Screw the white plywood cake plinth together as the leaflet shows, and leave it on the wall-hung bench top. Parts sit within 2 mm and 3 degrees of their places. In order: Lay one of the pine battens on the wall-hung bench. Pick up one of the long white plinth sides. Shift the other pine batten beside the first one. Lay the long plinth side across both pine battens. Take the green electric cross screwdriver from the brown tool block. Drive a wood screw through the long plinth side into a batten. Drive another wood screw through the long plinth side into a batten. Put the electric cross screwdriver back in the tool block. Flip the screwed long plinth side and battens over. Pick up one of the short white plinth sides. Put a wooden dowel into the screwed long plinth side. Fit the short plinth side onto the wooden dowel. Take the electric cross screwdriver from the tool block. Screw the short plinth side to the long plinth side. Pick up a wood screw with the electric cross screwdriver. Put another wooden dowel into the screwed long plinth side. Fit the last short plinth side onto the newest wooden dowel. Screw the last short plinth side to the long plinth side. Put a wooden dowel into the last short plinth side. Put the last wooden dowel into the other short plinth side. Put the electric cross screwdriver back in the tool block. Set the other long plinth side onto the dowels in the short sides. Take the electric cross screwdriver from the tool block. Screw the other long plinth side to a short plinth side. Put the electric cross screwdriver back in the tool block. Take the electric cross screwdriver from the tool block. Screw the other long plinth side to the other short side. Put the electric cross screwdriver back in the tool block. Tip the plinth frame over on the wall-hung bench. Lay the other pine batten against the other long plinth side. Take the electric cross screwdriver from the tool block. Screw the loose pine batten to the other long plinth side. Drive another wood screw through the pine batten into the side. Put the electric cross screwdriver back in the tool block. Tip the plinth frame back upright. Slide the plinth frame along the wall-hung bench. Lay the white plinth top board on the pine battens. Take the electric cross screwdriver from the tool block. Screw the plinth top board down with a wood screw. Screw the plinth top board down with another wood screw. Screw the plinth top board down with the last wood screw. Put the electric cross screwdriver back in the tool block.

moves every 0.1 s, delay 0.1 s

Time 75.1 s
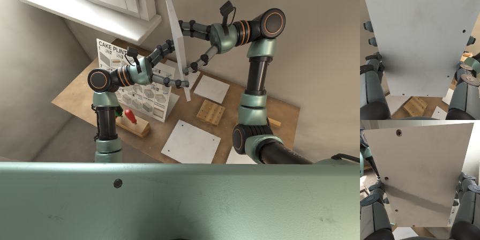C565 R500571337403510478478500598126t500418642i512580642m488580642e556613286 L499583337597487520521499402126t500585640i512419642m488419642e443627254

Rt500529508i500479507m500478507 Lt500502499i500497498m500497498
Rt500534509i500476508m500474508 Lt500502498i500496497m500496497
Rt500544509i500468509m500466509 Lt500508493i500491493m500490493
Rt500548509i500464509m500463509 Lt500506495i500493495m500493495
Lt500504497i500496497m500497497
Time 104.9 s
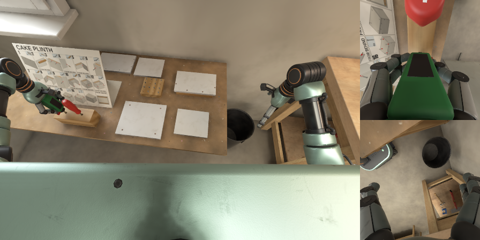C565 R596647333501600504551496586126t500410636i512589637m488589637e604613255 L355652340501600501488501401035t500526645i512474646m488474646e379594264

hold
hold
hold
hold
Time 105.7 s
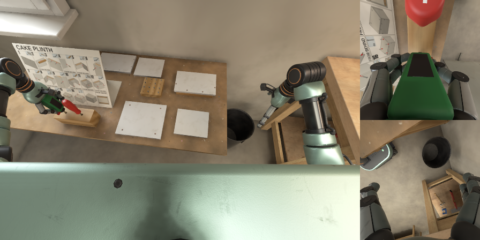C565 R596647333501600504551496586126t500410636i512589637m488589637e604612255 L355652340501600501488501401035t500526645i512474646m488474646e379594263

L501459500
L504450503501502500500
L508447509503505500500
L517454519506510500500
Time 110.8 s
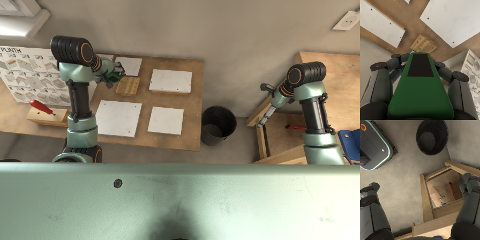C565 R596647333501600504551496586126t500410636i512589637m488589637e604612255 L431622358500590543412521457035t500526645i512474646m488474646e423620272

hold
L501500505497499500500
L502504513494499500500
L502507522491499500500
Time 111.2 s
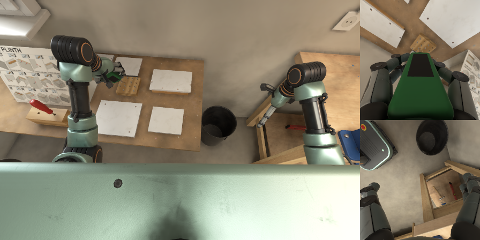C565 R596647333501600504551496586126t500410636i512589637m488589637e604612255 L431623360500591541413520456035t500526645i512474646m488474646e426619276

L502510528489499500500
L503511533486500500500
L504512535485502500500
L504511534486503500500
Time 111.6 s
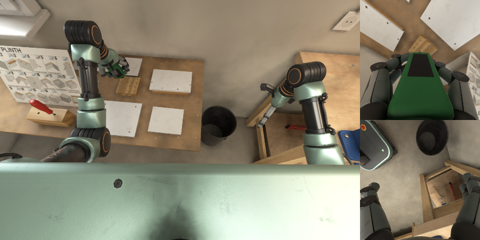C565 R596647333501600504551496586126t500410636i512589637m488589637e604612255 L432628370500597526413513452035t500526645i512474646m488474646e431613287

L503510529487504501500
L503508524489504501500
L502505519492504501500
L501503513495503500500
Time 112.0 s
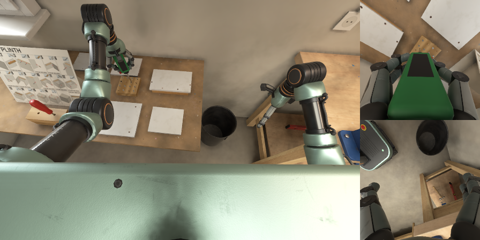C565 R596647332501600504551496586126t500410636i512589637m488589637e604612254 L434634384500600504410502456035t500526645i512474646m488474646e436594305

L500501508497502500500
hold
L500498500
hold
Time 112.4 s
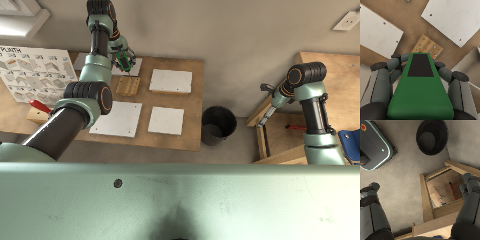C565 R596647332501600504551496586126t500410636i512589637m488589637e604612254 L434635387500600499409500459035t500526645i512474646m488474646e436589308

hold
hold
L499501498
L499505498
L499510498
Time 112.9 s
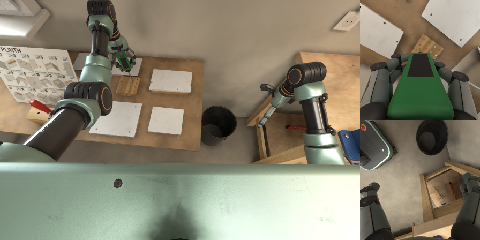C565 R596647332501600504551496586126t500410636i512589637m488589637e604612254 L434635387500600500409500458035t500526645i512474646m488474646e436590308

L499513498499500500500
L499512498
L500509498
L500506498500500499500
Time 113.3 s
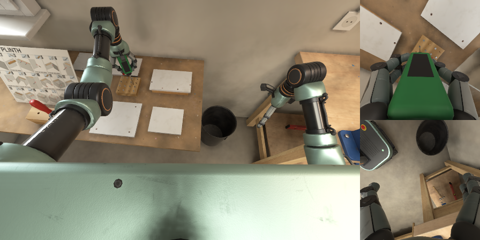C565 R596647332501600504551496586126t500410636i512589637m488589637e604612254 L434641387500600499409499458035t500526645i512474646m488474646e436590308

L500504498
hold
hold
hold
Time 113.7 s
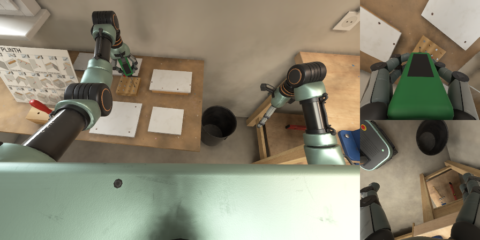C565 R596647332501600504551496586126t500410636i512589637m488589637e604612254 L434644387501600498409500458035t500526645i512474646m488474646e436590308

hold
L500499498
L500500498
L500500499
L499500499500504500500
L499500498500512500500
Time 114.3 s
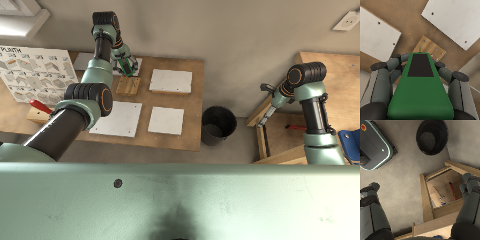C565 R596647332501600504551496586126t500410636i512589637m488589637e604612255 L434644387501600498409500459035t500526645i512474646m488474646e436591308

L499500498500517500500
L499500498500519500500
L499501498500519500500
L499500498500519500500
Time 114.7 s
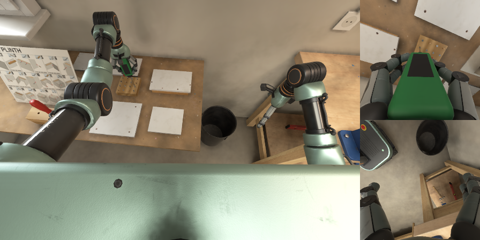C565 R596647333501600504551496586126t500410636i512589637m488589637e604612255 L433645387500600498401500486035t500526645i512474646m488474646e436590308

L499499498501519500500
L499499499501518500500
L499499499500515500500
hold
